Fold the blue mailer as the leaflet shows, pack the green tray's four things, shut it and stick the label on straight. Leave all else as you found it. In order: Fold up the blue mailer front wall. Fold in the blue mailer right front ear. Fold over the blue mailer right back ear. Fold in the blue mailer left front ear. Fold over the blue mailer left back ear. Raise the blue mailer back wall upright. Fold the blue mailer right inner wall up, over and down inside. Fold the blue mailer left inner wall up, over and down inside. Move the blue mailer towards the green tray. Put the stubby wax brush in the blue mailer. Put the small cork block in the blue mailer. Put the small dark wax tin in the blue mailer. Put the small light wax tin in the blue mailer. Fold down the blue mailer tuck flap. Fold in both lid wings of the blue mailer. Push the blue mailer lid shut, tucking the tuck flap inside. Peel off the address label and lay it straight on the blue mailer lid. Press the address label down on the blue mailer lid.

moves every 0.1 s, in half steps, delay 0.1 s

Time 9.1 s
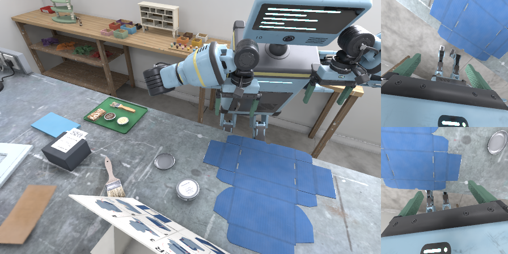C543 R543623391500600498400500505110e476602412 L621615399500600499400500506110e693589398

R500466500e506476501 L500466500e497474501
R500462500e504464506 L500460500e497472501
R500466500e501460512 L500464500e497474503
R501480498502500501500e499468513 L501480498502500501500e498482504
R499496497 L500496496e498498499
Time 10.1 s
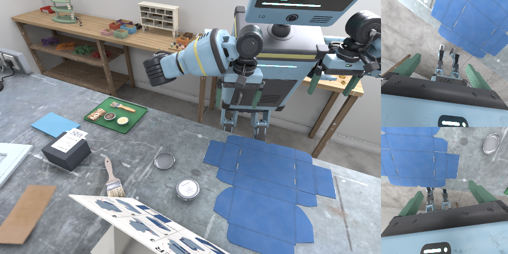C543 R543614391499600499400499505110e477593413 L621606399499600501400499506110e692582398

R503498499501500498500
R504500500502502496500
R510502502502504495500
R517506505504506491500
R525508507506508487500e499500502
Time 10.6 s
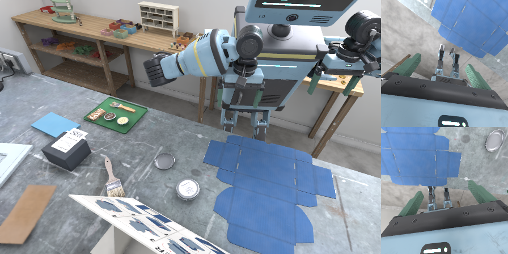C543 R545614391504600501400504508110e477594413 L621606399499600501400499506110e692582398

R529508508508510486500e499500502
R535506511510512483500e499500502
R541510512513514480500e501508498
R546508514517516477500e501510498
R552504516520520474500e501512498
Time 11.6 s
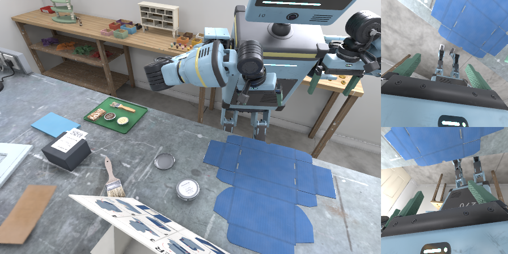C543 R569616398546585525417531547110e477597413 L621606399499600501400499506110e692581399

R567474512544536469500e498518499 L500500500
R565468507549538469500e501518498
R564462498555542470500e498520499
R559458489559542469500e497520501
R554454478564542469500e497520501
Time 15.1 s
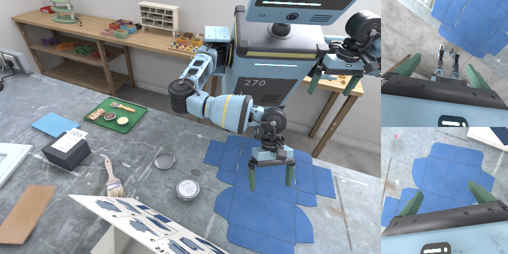C543 R568653338504589455400500491110e498610400 L621606399499600501400499506110e692582399

R502494521516520498500e516484494
R500498520515516500500e513490495
R500496515511512500500e511492496
R500498511506508501500e508494497
R501498507504504500500
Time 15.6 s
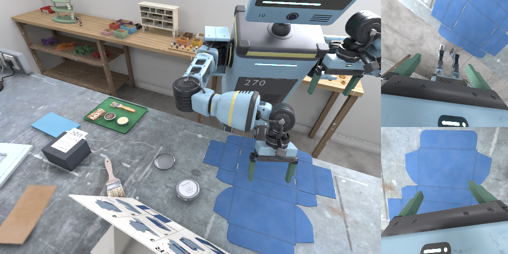C543 R569652343498594465400500505110e501608399 L621606399499600501400499506110e692581399

hold
hold
hold
L495526491489524491500e492490499
L488552482479546482500e488474503
L484562477475556478500e481456509
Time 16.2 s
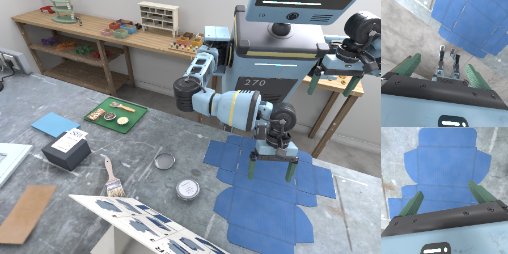C543 R569652343498594466400500506110e501607399 L620608398502600497401502512110e692581399

R498498499 L482560477475556478500e478452510
L482560477475558478500e474456508
L484560477475556478500e473480497
L482560477475556478500e470504484
L480558476475556478500e465516480
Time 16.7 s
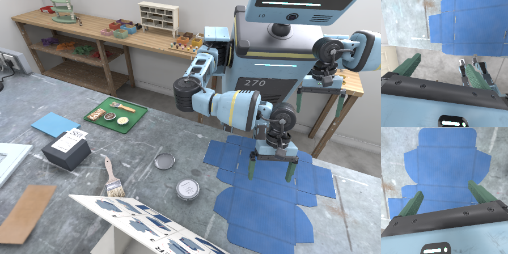C543 R569652343498594466400500506110e501607399 L616627392514593467427532560110e683572399

L479558478475556478500e468522479
L479560478475556478500e471522481
L477558477474556480500e474518484
L477560479476556481500
L477556479477554479500
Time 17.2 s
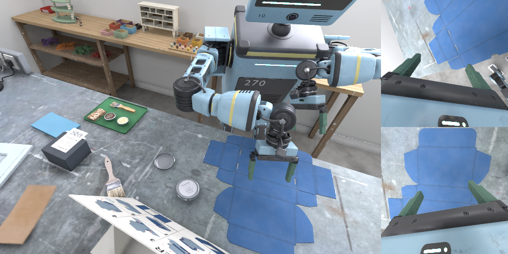C543 R569652343498594466400500506110e501607398 L611641386509581443469557576110e677576395

L478550481478550481500
L485532489483534488500
L493514497493514495500
hold
hold
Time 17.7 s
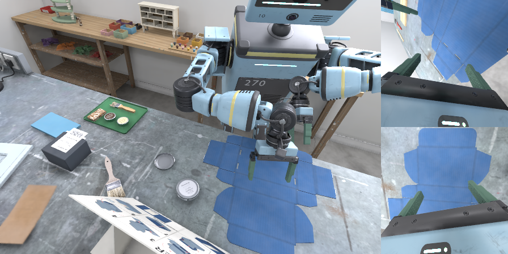C543 R569652343498594466400500506110e501607398 L606652383496571430505571571110e672581392

hold
B498502497
B493507490
B486515480
B479523469
B474529461
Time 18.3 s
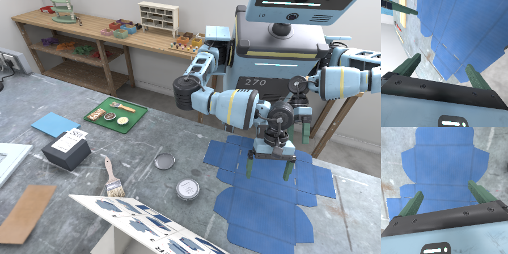C543 R567652347497594466400500510110e503607409 L606652385493571430507570571110e673581393

B471532456
B470533455
B470533456
B473530460
B478525466
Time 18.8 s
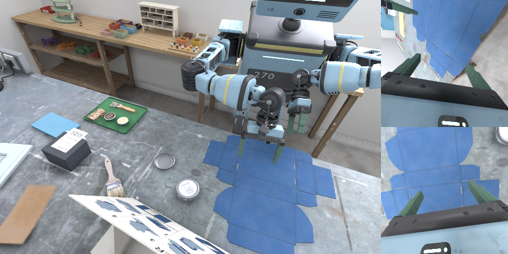C543 R564652368492594467403500526110e510607438 L609652399482571432518570569110e676581395

B484518475
B491510486
hold
hold
hold
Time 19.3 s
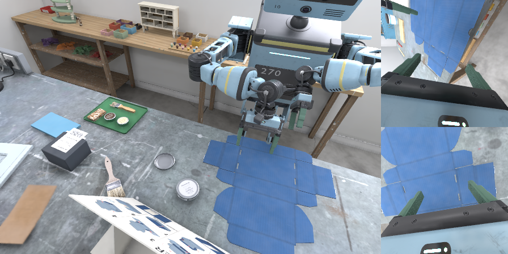C543 R564652376489594467405500532110e513607447 L611652404478571433523571567110e677581395

hold
hold
hold
hold
hold
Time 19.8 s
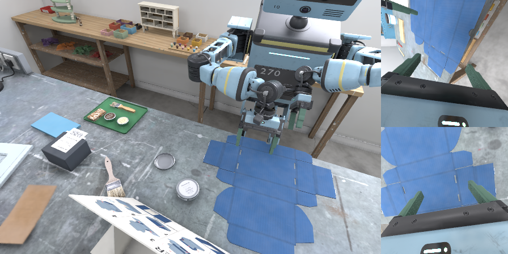C543 R564652375489594468405500532110e513607446 L610652403478571433523570567110e676581395

R502538501500500500495 L501536498500500500474
R505578502500500500490 L501572498500500500460
R507598503 L502588496500500500460
R506588501 L500582496499500502460e477556492
R504566502 L499576493500500500467
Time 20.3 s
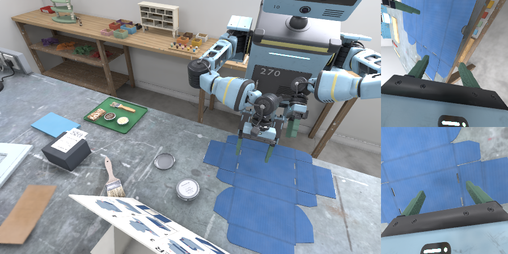C543 R565668376489594468405500532100e513615447 L610666403478571433522571567066e673590393

R501542503 L498564486
R500528500e502508501 L492540473
R500524500 L488514462500502500496
R500520500 L491490472
R500524500 L495476487500500500494
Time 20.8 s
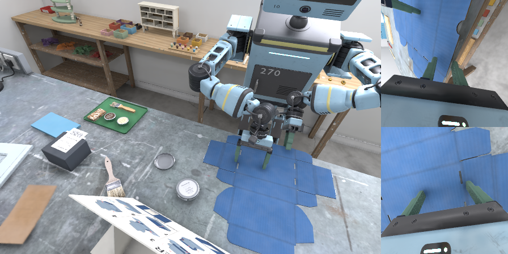C543 R565676376489594467405500532100e514620447 L609677396477571433523571567036e673598392

L497470492
L495470487499500502496e507476503
L494478484e505478502
R499524502 L493482486
L492490488499500502473
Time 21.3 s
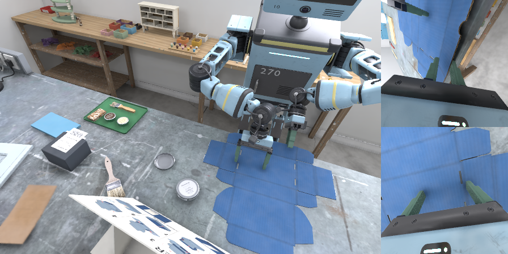C543 R565676376489593466406500533100e514620447 L608671395478571433523570567027e675593392

L493492490
hold
hold
hold
hold
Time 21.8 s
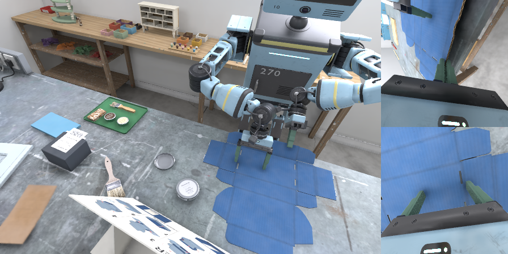C543 R565676376489593466406500533100e514620447 L608670394477570433523571566003e675592392

L498490484521498492517
L494480469539500487540
L488474449544498484538
L481476435541498487500
L475482432532500492500
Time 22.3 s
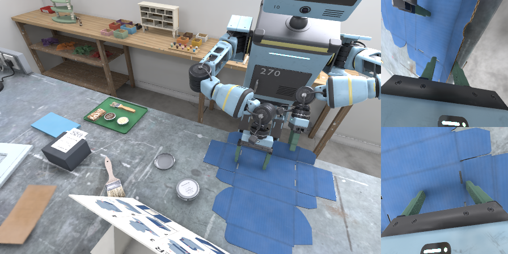C543 R565676375489593466406501533100e514620447 L606666386485588455529547583046e682586394

L476492437524500495500e497496501
L477504439515500496500
L480516441509500495494
L485526454
L489528465500498500500
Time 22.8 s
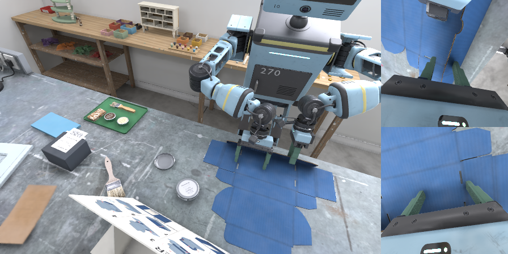C543 R565676375489593466406500533100e515620447 L601668373489594468532534589041e679589393

L493528475
L494532480
L495532481
hold
hold
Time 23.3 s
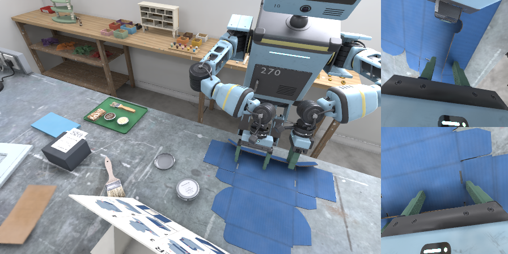C543 R565676376489593466405500533100e515620447 L600670371489595469532533589041e678591393

hold
hold
hold
hold
L496528485
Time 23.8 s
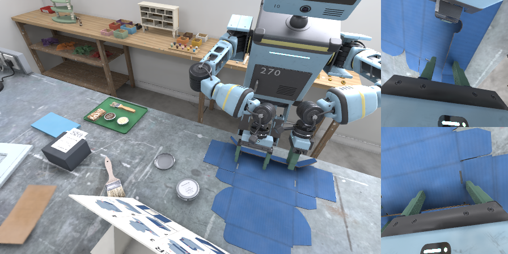C543 R565676376489593466405500533100e515620447 L600670371489594469531533589041e678591393

L496532485
hold
hold
hold
hold
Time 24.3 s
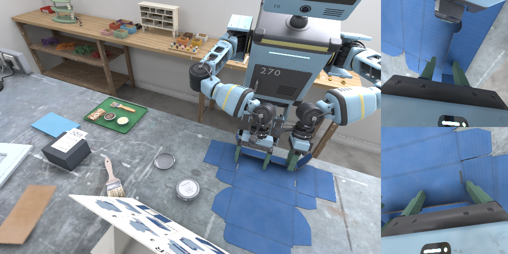C543 R565676376489593466405500532100e514620447 L600672370489594469531533589041e677592393

hold
hold
hold
hold
hold
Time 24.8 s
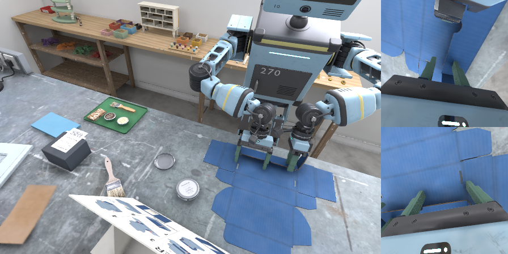C543 R565676376489593466405500532100e514620447 L600672370489594469531533589041e677592393

L499514493
L505492509508500497500
R498518504 L511470529520500494500
R498480504505492498500 L519472552529500489500e507480503
R500436504508488497495 L523488567533500489486e504490502
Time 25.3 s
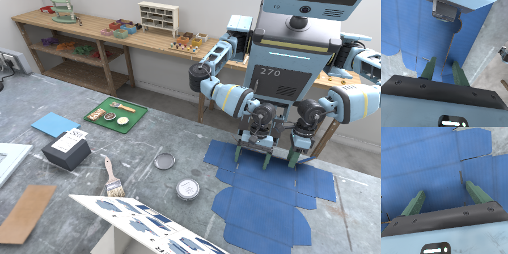C543 R565675376490594468405500531100e514619447 L602668376493598481532520592040e679589393

R498406510506486496500 L522514564532500488500
R495414526509482495466 L517532547526500490462
R485450554514474493500 L508530526518500495500
R473480582520464489460e441490550
R466500601523460488462e432500564
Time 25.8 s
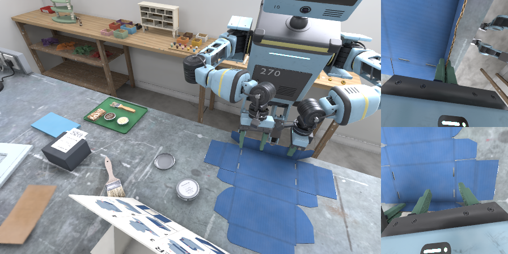C543 R563657384499597475401502514059e509611450 L605671386500600500533501594003e679592392

R466504605522460490460e438504567
R471514601522462490462
R474524589519466491500
R484546561511480494500
R497562531505492498500
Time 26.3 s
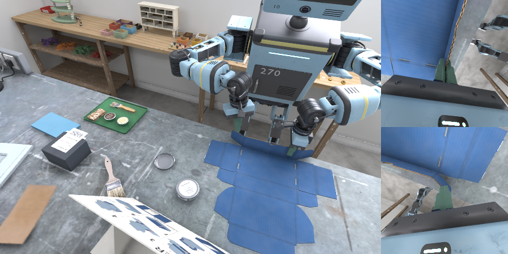C543 R554660409513599494402511482000e494613466 L605671386500600500533500594003e679592392

R501548512
R501542507
R498542504 L501508498
hold
hold
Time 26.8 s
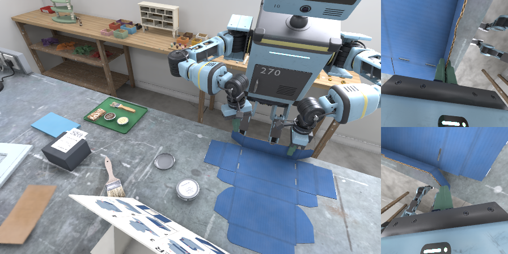C543 R555663412514599492403512480000e492615470 L605671386499600497533503594003e679592393

R499514502504500502500
R504492502502500501500
R522490510504500502500
R542498519505502502500e515492476 L502506501503498499500
R536528518 L502506501
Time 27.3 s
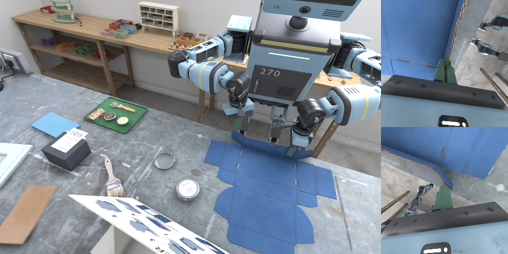C543 R559662414514599495403513480000e493615467 L605671386500600500533500594003e679592392

R515550506
R504544502
R500518500
R500504500
hold
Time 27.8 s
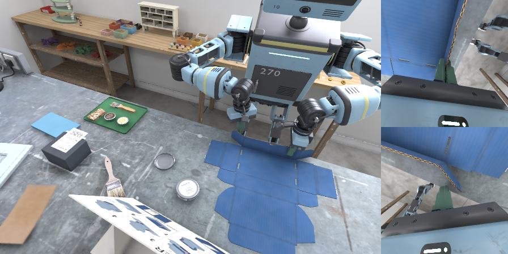C543 R562670415514599495403512481000e494618467 L605671386500600500533500594003e679592392

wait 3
R501502498
hold
R498502499
hold
R500502500
R499502497
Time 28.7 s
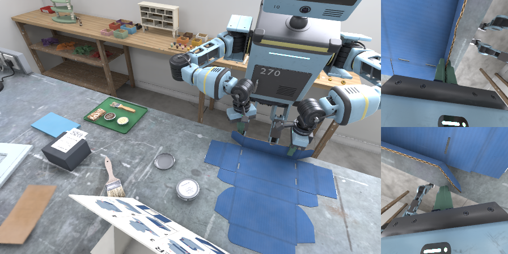C543 R561670415514599495403512481000e494618467 L605671386500600500533500594003e679592392

R481506487
R463510475
R448508455501510503500
R446502439501522507500
R463498435501532507500
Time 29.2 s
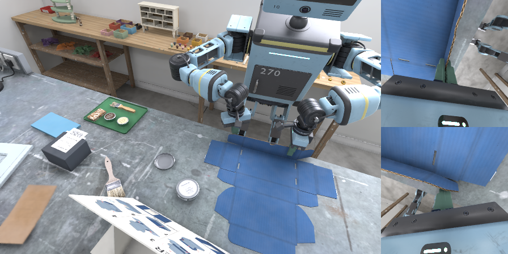C543 R552671406511599495401510488000e494618467 L605671386500600500533500594003e679592392

R486500442501536507500e525488463
R509500445502536510500
R523500447501538512500
R535500454500538509500
R546502466500536509500
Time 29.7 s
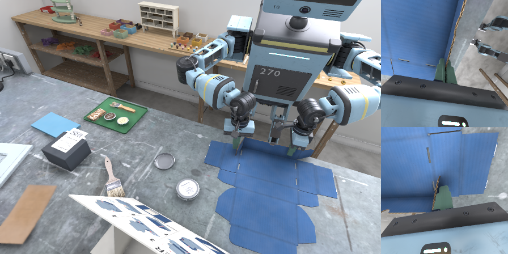C543 R555671392501600495403502523000e504617455 L605671386500600500532500595003e679592392

R555500480502522505500
R557500495
R548502506
R539502515
R531502518
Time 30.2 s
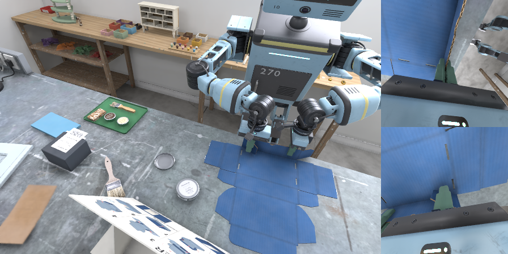C543 R567671390498600495405500532000e512617448 L605671386500600500532500595003e679592392

R522502519
R512502512500500500500
R502500501
R474490469
R444478438498500499500e499478497
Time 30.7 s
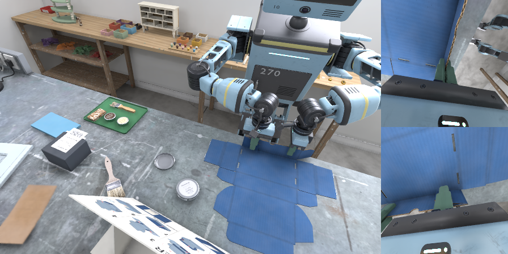C543 R569670391498600495405500532000e513617447 L606671386500600500533500594003e679592392

R430476425486502496500e486478507
R426478430473504492500
R412484446462506487500
R397486457452508485500
R389488464446508485500
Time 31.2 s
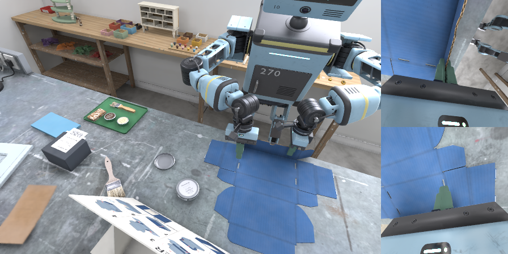C543 R546665374506595469407517534000e502617457 L605671386500600500533500594003e679592392

R391492465447508485500
R409518460464506488500e464524556
R432542455481502494500
R462536468492500499500
R486516487
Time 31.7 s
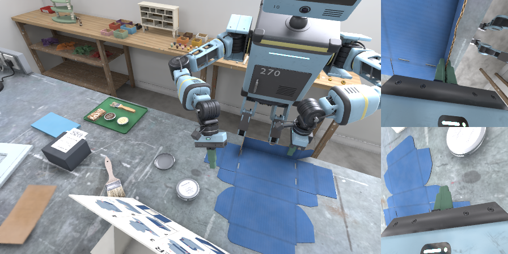C543 R525670364512582443411534530000e493623469 L605671386500600500533500594003e679592392

R499504497
hold
R501502498
hold
hold
R503506499 L503504497502500510500
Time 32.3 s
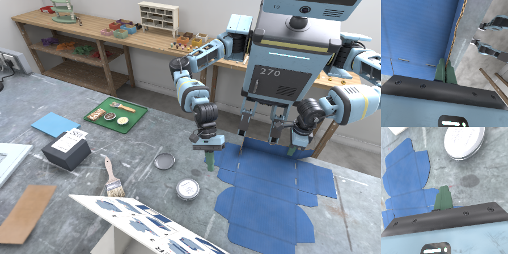C543 R525670364512581443411534530000e494623469 L605671386500600500533500594003e679592392

R507512499 L506502496507500518500
R509516500 L508500497509500524500
R512514499 L508500497507500523500
R520510494 L507502499504500515500
R531504490 L503506499503500508500
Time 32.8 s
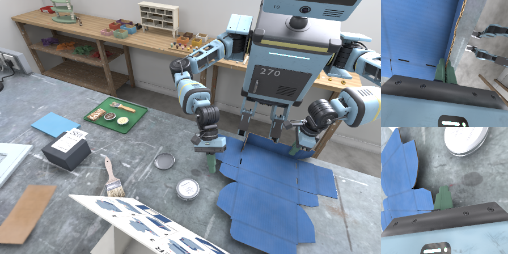C543 R528673363512581443411534530000e495625468 L607669386486599505533500594003e689595392

R527500492 L500510500499498497500
R518500499 L497512501496498489500
R508506501 L495510502495500487500e465488500
R506510501 L493510501497500488500
R507510499 L495510502496500489500
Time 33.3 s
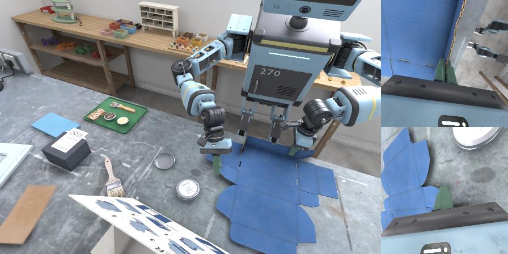C543 R532674363512581443411534530000e496626466 L606671386496600502533500594003e682593392

R512504497 L496508500497500492500
R522486494
R536470492
R554472497 L496508498
R560480503502500501500e513488480
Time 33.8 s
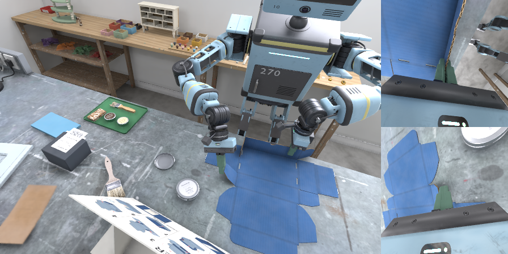C543 R538669362512581443411534530000e498624463 L606671386499600501533499595003e680592392

R557494499504500511500
R552504492511500520500
R544516489515498524500
R547526488517496525500
R541538492518496523500
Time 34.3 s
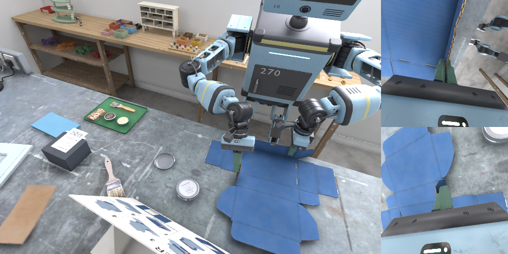C543 R551669360498587450407516532000e508621452 L606671386499600501533500595003e680592392

R527524488513500519500
R517522490512500516500
R512522492510500513500
R509522495507500505500
R505520498504500500500
